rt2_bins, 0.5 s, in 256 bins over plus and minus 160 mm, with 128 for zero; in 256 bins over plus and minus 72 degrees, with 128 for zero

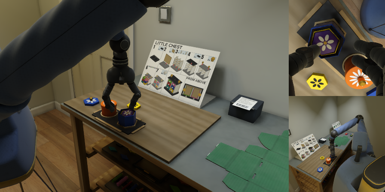R 526 -51 99, 0 1 -100, -96 29 0, 58, tips 0 -41 177, 15 39 178, -15 39 178. Base. Camera 300 -876 545, 33 84 -42, 93 -36 2

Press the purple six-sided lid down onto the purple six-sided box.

0 128 128 120 128 128 129 158 128 128 128 128 128 128 128 128 128 128 128 128
